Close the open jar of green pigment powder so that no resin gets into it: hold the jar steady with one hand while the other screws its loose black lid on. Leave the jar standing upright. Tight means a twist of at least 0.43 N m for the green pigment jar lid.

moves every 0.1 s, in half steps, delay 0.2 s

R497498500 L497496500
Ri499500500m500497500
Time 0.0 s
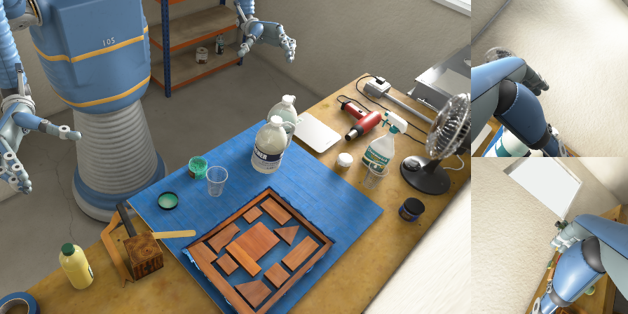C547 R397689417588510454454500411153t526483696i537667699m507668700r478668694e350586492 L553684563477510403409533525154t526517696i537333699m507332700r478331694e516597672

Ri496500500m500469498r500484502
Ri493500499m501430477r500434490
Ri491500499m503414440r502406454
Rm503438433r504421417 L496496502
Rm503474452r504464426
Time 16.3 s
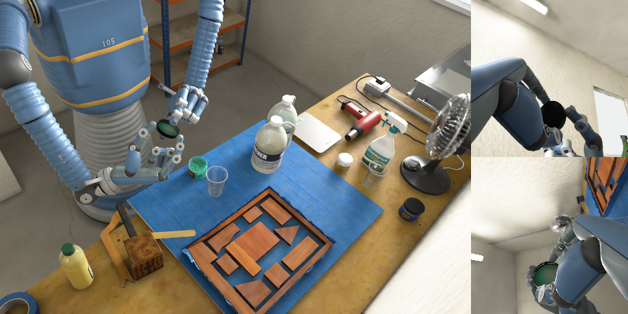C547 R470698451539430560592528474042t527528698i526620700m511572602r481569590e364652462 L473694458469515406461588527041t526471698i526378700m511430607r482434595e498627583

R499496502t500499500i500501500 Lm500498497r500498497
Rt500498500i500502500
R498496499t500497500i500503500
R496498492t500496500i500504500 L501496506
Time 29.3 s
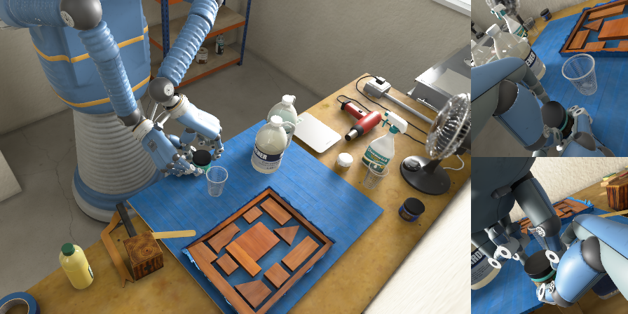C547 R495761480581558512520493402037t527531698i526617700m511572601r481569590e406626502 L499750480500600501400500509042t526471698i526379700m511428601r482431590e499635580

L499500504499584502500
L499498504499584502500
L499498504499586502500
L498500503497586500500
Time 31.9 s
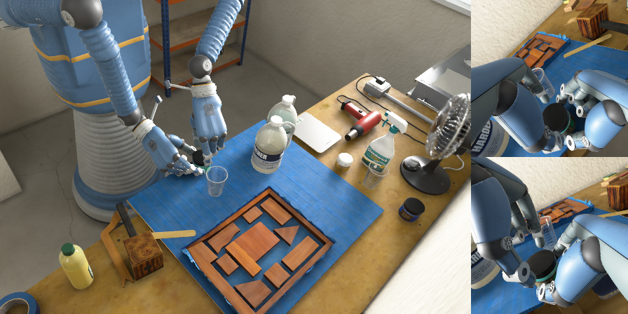C547 R496761480580558512520493402038t527531698i526617700m511572601r481569590e406626502 L500746481499600500451499587052t527479698i526372700m511430617r482435604e517629604

L496498499502378497500m500500501r500500501
L497496500502370497500
L494498501502366497500
L495498504504368498500
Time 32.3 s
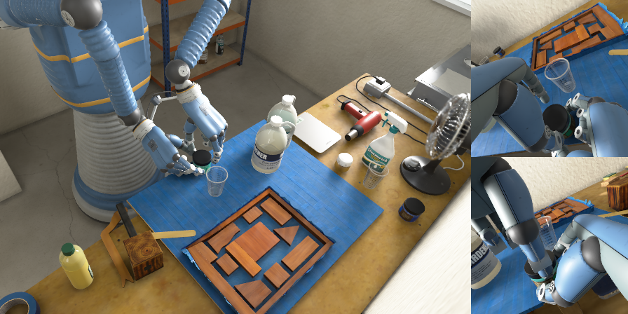C547 R496761480580558512520493402038t527531698i526617700m511572601r481569590e406626502 L500746481498600499407498536051t527479698i526372700m511430619r482435606e504629588

L493498502504380498500
L492502504504398498500
L492512504502422497500
L494520505502444497500
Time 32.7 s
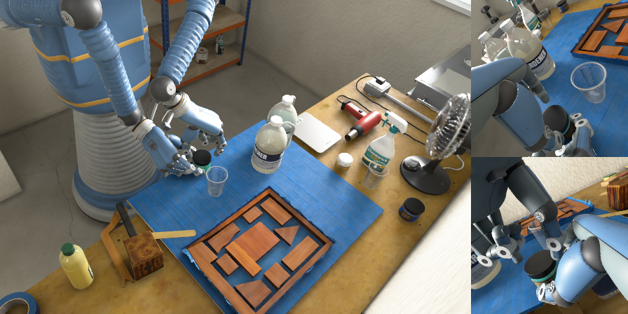C547 R496761480580558512520493402038t527531698i526617700m511572601r481569590e406626502 L500746480498600499406498466051t527479698i526372700m511430619r482435606e488639571

L496518505502468497500
hold
hold
hold
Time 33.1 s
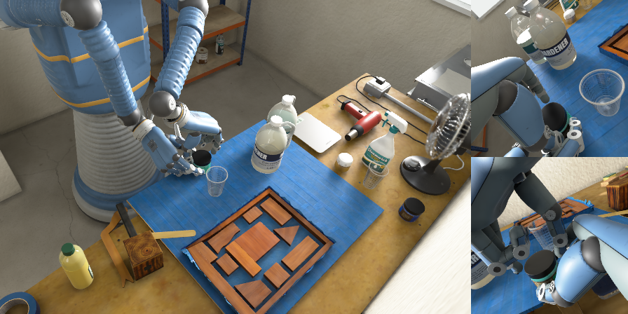C547 R495761480580558512520493402038t527531698i526617700m511572601r481569590e406626502 L499749481500600500418500443050t527478698i526372700m511430619r482435606e481647565

hold
Lt500495500i501506500
L499502504t500488500i501512500
L499506504i501512500
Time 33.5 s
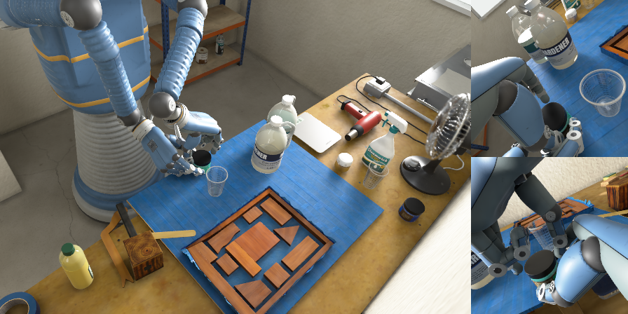C547 R495761480581558512520493402038t527531698i526617700m511572601r481569590e406626502 L499749481500600500418500443049t527477698i526373700m511430619r482435606e480647565

Lt500499500i500501500
Lt501487498i502513498m500500497r500500497
Lt502473495i503526495m500501495r500500495
L500504503500508500500t502466493i504532493m500501495
L500502503500534500500m500500495r500500495
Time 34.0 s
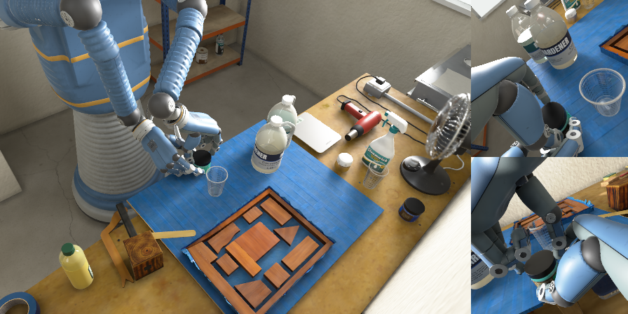C547 R495761480580558512520493402038t527531698i526617700m511572601r481569590e406626502 L499750481500600500418500443042t527473698i527379700m511430618r482435605e480647565

L500502503500560500500t503464492i505536492m500500495r500500495
L502500504500578500500m500500495
L502500504499584502500m500500495r500499496
L502500504499586502500m500500495r500499496
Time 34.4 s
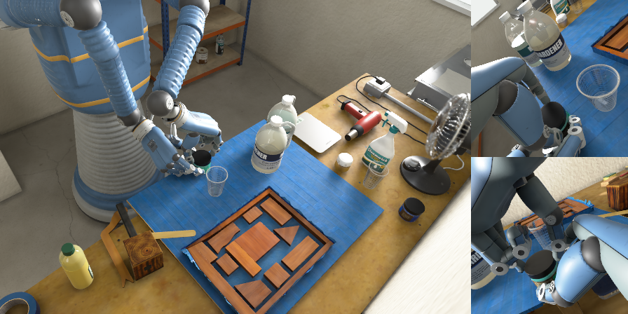C547 R495761480580558512520493402038t527531698i526617700m511572601r481569590e406626502 L499750480501600501408501461041t527472698i526379700m511431611r482435598e486641569

L502500504499586502500m500500495r500499496
L500500503500588500500m500499496r500499496
L499500504500586500500
L499500504499586502500t502464492m500498498r500498498
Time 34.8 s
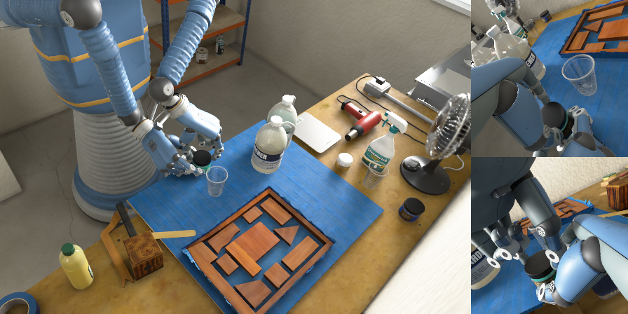C547 R495761480581558512520493402037t527531698i526617700m511572601r481569590e406626502 L499750480501600500400501504041t527472698i526380700m511431605r482434594e494634577

L499500504499586502500
L500500503499586502500
L498498503499586502500
L498498503499586502500
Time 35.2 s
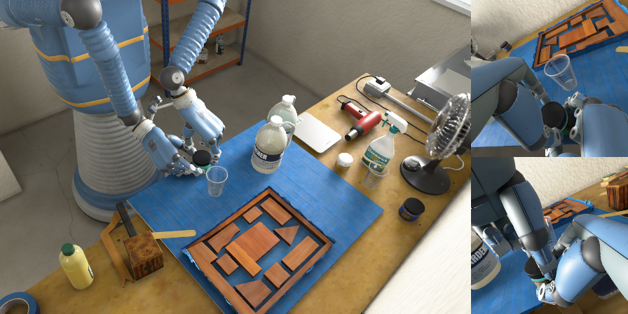C547 R496761480580558512520493402037t527531698i526617700m511572601r481569590e406626502 L499750480501600501417500556042t527472698i526380700m511429602r482432591e507628592

L498500503499586502500
L499500504499588502500
L499498504498584503500
L500498503498564503500
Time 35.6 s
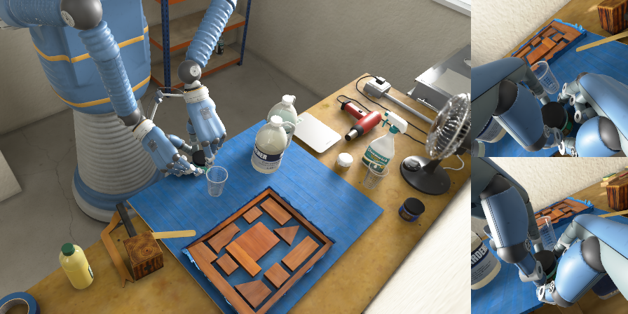C547 R495761480580558512520493402037t527531698i526617700m511572601r481569590e406626502 L499750480501600501454499589042t527472698i526380700m511428602r482432590e515628602

L499498502496536502500
hold
hold
hold
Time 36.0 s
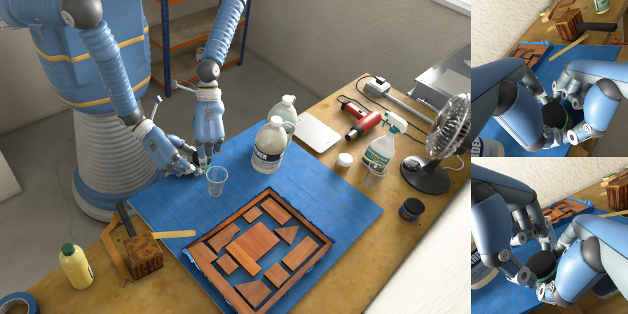C547 R496761480580558512520493402037t527531698i526617700m511572601r481569590e406626502 L499750480500600500487500599042t527472698i526380700m511428602r482432590e519630607

hold
L496496502t501478497i503522497r500499500
L499496502t500496500i500504500r500499500
L499494502t500501500i500499500r500501500
L499492502t500502500i500498500r500501500
L498488503t500503500i500497500
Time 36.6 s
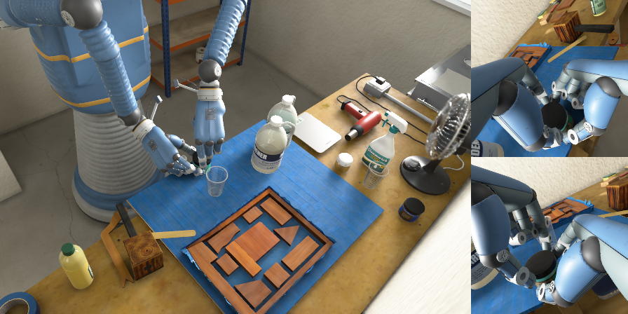C547 R496761480580558512520493402037t527531698i526617700m511572601r481569590e406626502 L499750480500600500487500599044t527474698i526378700m511428602r482431590e519630607

L496484502500498500500t499506500i500494500m500501503r500501502
L496480505500486500500t499506500i500493500m500501509r500502508
L498482506500470500500t499503500i500497500m500502512r500502508
L498486506501450498500t500499500m500501511r500501509e480494473
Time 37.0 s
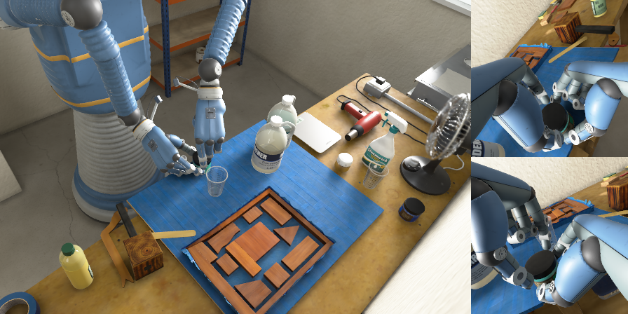C547 R496761480580558512520493402037t527531698i526617700m511572601r481569590e406626502 L499748480500600500485500599053t526479698i526372700m511430606r482434593e519628608

L498492503501432498500m500500508r500501508e472500457
L494496501501416498500m500499505r500501507
L496496499500402500500
L496496499501390498500
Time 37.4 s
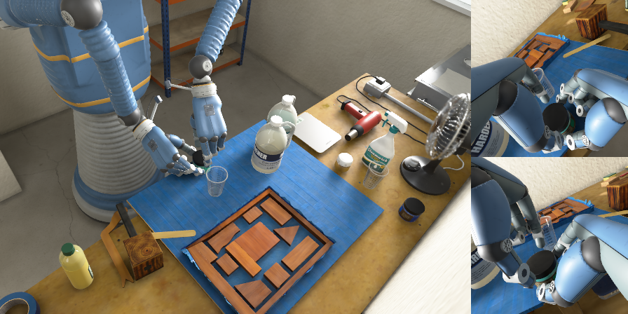C547 R496761480580558512520493402037t527531698i526617700m511572601r481569590e406626502 L500747481499600500452500588052t526479698i526372700m511430618r482435605e515626604

L497498500501378498500m500500501
L496498499504370498500
L494498501504366498500
L492498501504368498500
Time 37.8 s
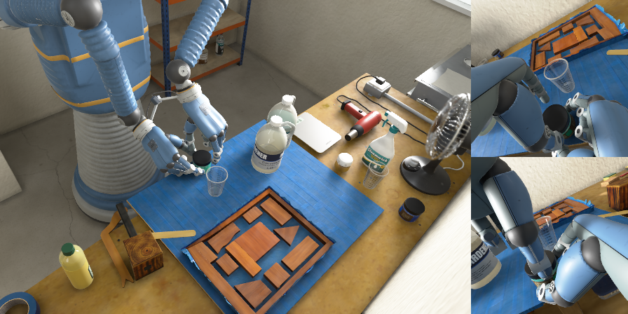C547 R496761480580558512520493402037t527531698i526617700m511572601r481569590e406626502 L500747481499600498408499538052t526479698i526372700m511430619r482436606e502625588

L492498504504378498500
L492502504504394498500
L494512505504418498500
L494520505501442498500
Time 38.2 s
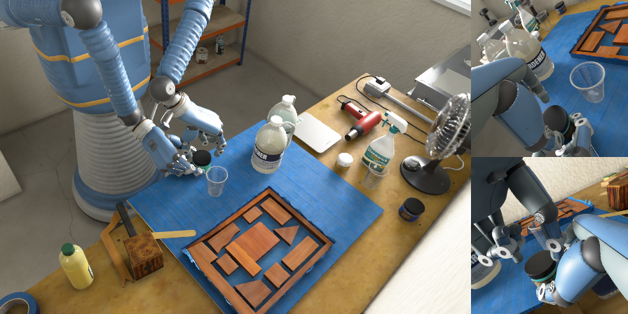C547 R496761480580558512520493402038t527531698i526617700m511572601r481569590e406626502 L500747480499600499406499467052t526479698i526372700m511430620r482436606e486636571

L494518505501468498500
L495510506500486500500
hold
hold
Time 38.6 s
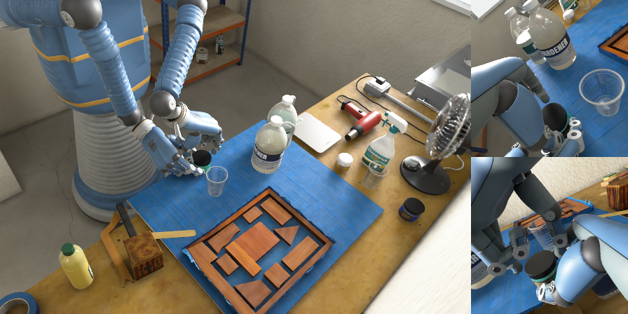C547 R495761480580558512520493402038t527531698i526617700m511572601r481569590e406626502 L499749481500600500417500444051t526478698i526372700m511430620r482436606e480644565

L498500503
Lt499500500
L498502503t500491500i501509500
L498506503t500488500i501512500
L499508504t500489500i501512500
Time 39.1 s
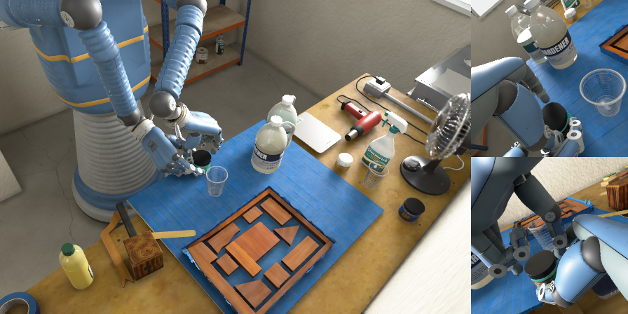C547 R495761480581558512520493402038t527531698i526617700m511572601r481569590e406626502 L499750481499600500417499444050t527477698i526372700m511430620r482436606e480645565

L500506503t500495499i500506499m500500499r500500499
L502510504t501482497i502518497m500500495r500499496
Lt502469493i504530493m500501495r500500495
L500510503500516500500t503467493i505532493m500501495r500500495
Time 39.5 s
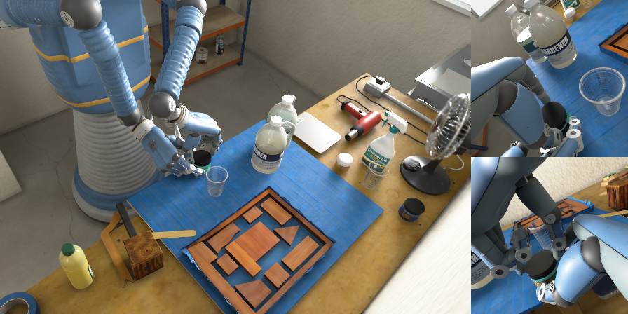C547 R495761480580558512520493402038t527531698i526617700m511572601r481569590e406626502 L499750481500600500417500444042t526472698i526378700m511430619r482436606e479645565

L500510503500542500500t503464492i505536492m500500495r500500495
L502508504500566500500m500500495r500499495
L502508504500580500500m500500495r500499496
L502508504500586500500m500500495r500499496
